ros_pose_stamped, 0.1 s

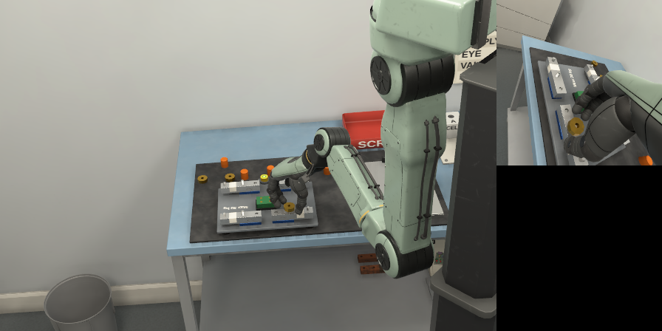R 493 -103 81, 0 2 -100, 100 7 0, 41, tips 20 26 149, 31 86 150, 8 86 150, -13 49 76. Base. Camera -502 911 1222, 61 -54 -58, -70 -71 -8
pose: {position: {x: 0.4930, y: -0.1027, z: 0.0806}, orientation: {x: -0.680, y: -0.733, z: -0.008, w: 0.009}}
gripper: {position: 0.0413}
thumb: {thumb_x: 0.0198, thumb_y: 0.0256, thumb_z: 0.1488}
index: {index_x: 0.0310, index_y: 0.0865, index_z: 0.1503}
middle: {middle_x: 0.0078, middle_y: 0.0856, middle_z: 0.1498}
ring: {ring_x: -0.0133, ring_y: 0.0489, ring_z: 0.0761}
base: {forward: 0.0000, left: 0.0000, turn_left: 0.000}

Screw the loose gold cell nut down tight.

pose: {position: {x: 0.4932, y: -0.1028, z: 0.0809}, orientation: {x: -0.680, y: -0.733, z: -0.008, w: 0.009}}
gripper: {position: 0.0402}
thumb: {thumb_x: 0.0199, thumb_y: 0.0258, thumb_z: 0.1489}
index: {index_x: 0.0310, index_y: 0.0855, index_z: 0.1503}
middle: {middle_x: 0.0077, middle_y: 0.0861, middle_z: 0.1499}
ring: {ring_x: -0.0133, ring_y: 0.0487, ring_z: 0.0790}
